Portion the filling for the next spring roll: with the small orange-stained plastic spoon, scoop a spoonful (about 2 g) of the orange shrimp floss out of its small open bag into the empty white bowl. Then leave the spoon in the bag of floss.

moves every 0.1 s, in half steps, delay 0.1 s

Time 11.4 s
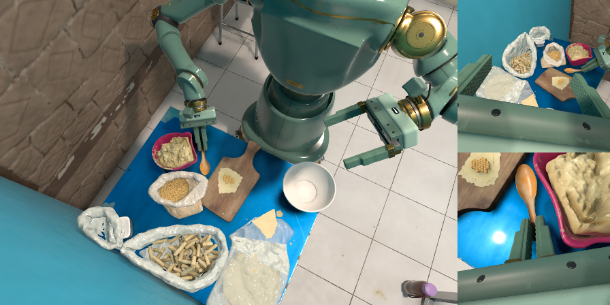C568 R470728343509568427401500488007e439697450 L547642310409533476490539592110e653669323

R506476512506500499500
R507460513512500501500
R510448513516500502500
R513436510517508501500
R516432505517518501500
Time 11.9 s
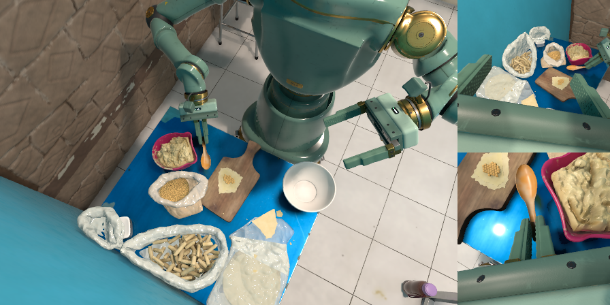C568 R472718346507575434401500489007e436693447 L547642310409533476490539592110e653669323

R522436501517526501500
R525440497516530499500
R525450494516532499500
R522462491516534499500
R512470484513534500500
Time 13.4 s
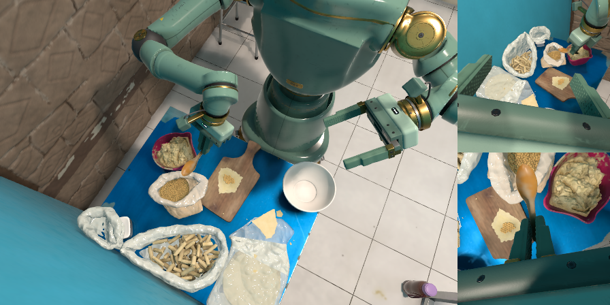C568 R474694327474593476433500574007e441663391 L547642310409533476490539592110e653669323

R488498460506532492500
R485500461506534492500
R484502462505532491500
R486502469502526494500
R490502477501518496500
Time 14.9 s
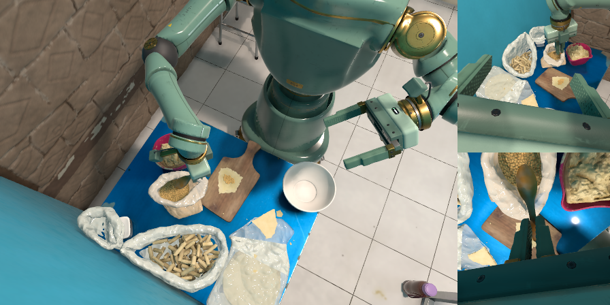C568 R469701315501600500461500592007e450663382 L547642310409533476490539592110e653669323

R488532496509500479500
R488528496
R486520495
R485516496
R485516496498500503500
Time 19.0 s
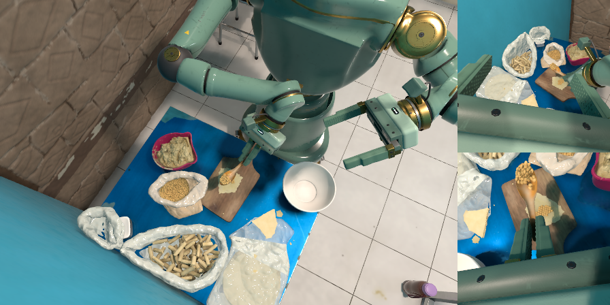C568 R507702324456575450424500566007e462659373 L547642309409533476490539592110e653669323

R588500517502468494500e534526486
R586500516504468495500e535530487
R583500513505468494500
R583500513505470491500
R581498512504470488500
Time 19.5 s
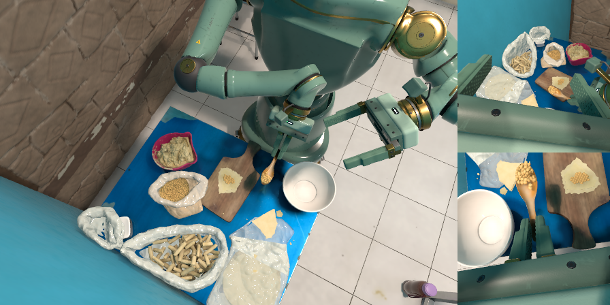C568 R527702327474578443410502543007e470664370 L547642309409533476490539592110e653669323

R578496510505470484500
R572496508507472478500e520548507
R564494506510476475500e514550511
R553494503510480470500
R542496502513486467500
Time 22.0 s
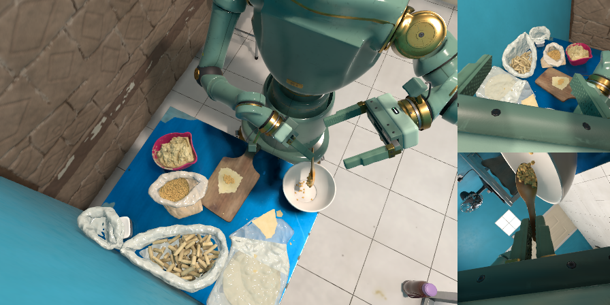C568 R549701326577536447501582557007e477717409 L547642309409533476490539592110e653669323

R500494497508522470500
R500494497508522470500
R500496497508522470500
R500496497506522472500e555524543
R500496497507522475500
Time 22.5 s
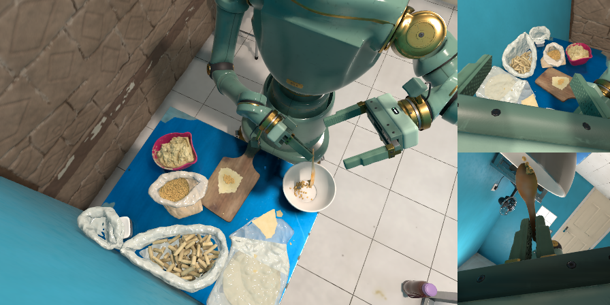C568 R549700325572519434535572559007e488724421 L547642310409533476490539592110e653669323

R500496497504518478500
R501496498503512487500
R500498500
hold
hold
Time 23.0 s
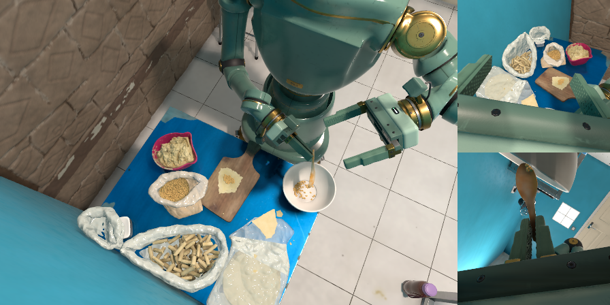C568 R549699324568513428548567557007e495726425 L547642310409533476490539592110e653669323

hold
hold
hold
R492490504494496508500
R482480507489492517500
R471476508488492526500
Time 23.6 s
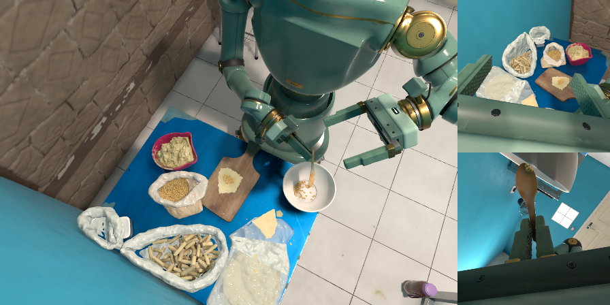C568 R548698325568514428544570556007e490725424 L547642310409533476490539592110e653669323

R464474508486492532500
R457480507488494536500
R451488505492496537500e444478477
R445492503495500536500
R440494499496504538500
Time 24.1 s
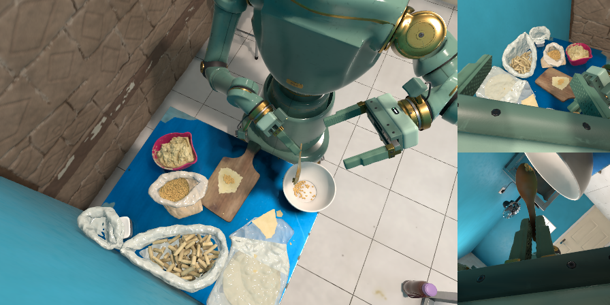C568 R536693326566528430517585550007e475720417 L547642310409533476490539592110e653669323

R436496498501506538500
R434496497504508538500
R432498496509510537500
R434500494512510537500e453456466
R433500492516508535500e458450463
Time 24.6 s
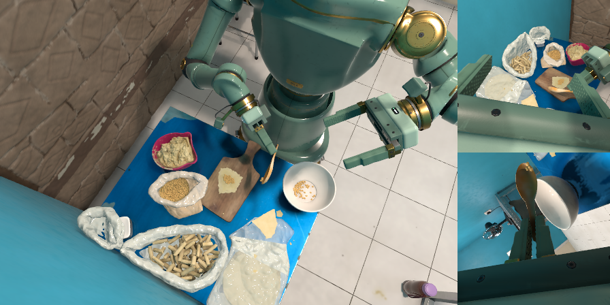C568 R518692325547551428490584553007e460709410 L547642310409533476490539592110e653669323

R433500489520508533500
R431500488521510531500
R430500489522510530500
R430500489525510530500
R430500486526510528500
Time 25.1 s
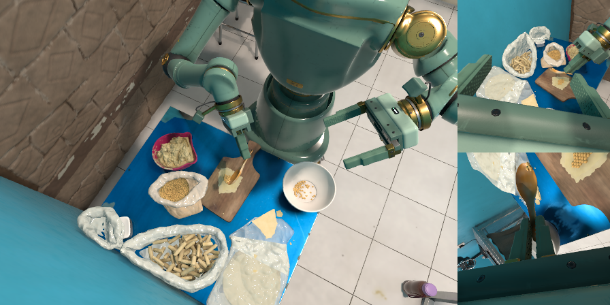C568 R500692322522574436473567569007e449693401 L547642310409533476490539592110e653669323

R431500485528510526500
R430500486529510525500
R433500486530510523500
R433502486531508522500
R435510486533508520500e504454468
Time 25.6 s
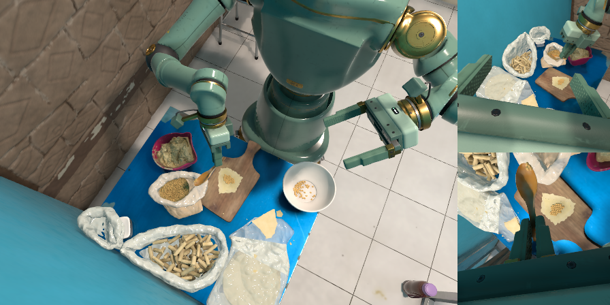C568 R483692319501590456467542585007e445678394 L547642310409533476490539592110e653669323

R440520486533506516500
R451532488533500513500
R461542488533494510500
R475550490529490505500
R483554492521490499500
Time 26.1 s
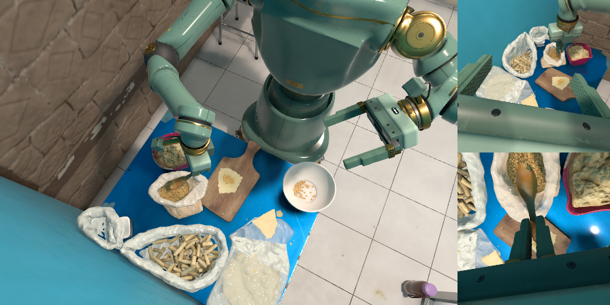C568 R467701315487599489464506593007e450669384 L547642310409533476490539592110e653669323

R486548495510494500500
R488538496
R492526497496500505500
R494518498495500509500
hold
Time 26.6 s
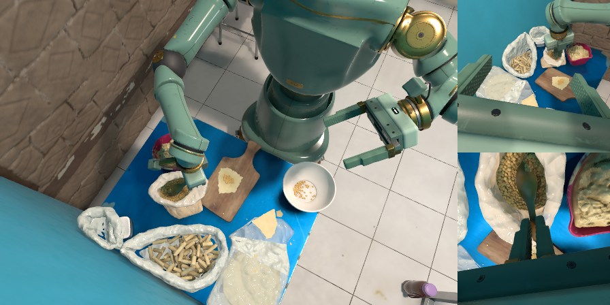C568 R464711313486599495461499592007e453674383 L547642310409533476490539592110e653669323

R500502500
hold
hold
hold
R502498501500500500514
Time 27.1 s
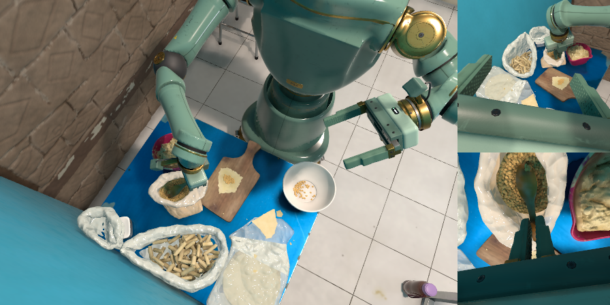C568 R463712313484598494461499592007e453675383 L547642309409533476490539592110e653669323

hold
R500498500500500500506
R500486500496500505500
R502468501492500514527
R506448505490500523500
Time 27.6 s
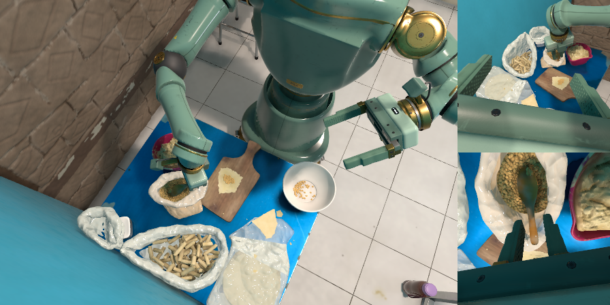C568 R463710313481598492461500592041e452673384 L547642309409533476490538592110e653669323

R514434508488500529528
R527430511486500532500
R536434515486500532528e494422485
R539446518488500529500e499412484
R537462518491500521500e507420485
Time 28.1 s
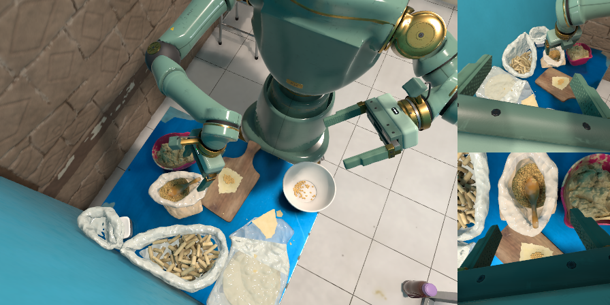C568 R469695315458589481461501592110e450661381 L547642309409533476490539592110e653669323

R527478514496500512500e509446489
hold
R503498502
hold
hold
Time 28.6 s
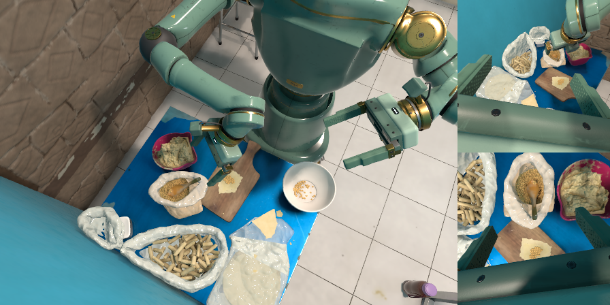C568 R474690317449583478461500592110e451650379 L547642309409533476490539592110e653669323

hold
hold
hold
hold
hold
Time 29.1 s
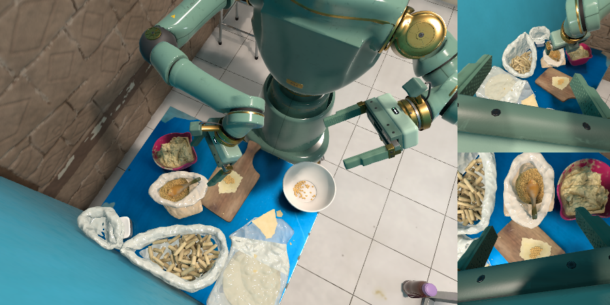C568 R475690317449583478461500592110e451650379 L547642310409533476490539592110e653669323

hold
hold
hold
hold
hold
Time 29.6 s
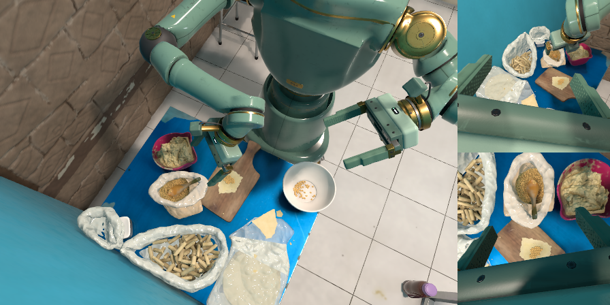C568 R475690317449583478461500592110e451650379 L547642309409533476490539592110e653669323

hold
hold
hold
hold
hold
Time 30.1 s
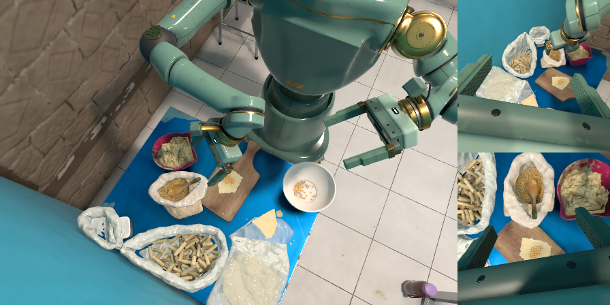C568 R475690317449583478461500592110e451650379 L547642309409533476490539592110e653669323

done
